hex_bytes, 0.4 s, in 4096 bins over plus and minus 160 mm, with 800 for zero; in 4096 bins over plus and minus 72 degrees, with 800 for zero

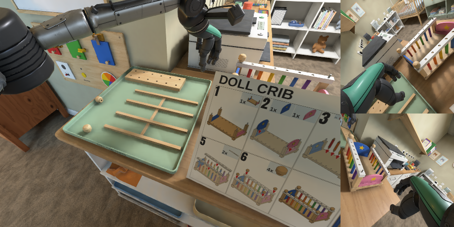R 627 258 288, -7 96 28, -20 -29 94, 34, tips 15 22 124, 24 71 125, 6 71 125, -10 40 66, -21 39 60. L 111 253 472, 1 100 2, -62 3 -78, 37, tips 15 -21 124, 24 -73 125, 6 -72 126, -10 -40 66, -21 -39 60. Base. Head 11 34. Camera 455, -3 71 70, 100 4 0

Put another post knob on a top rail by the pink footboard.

800800800800800800A6880080080080080080080080080080080080080080080040AA778F18038037E79D0800800800800800800800800800800800800800800800800800800800800
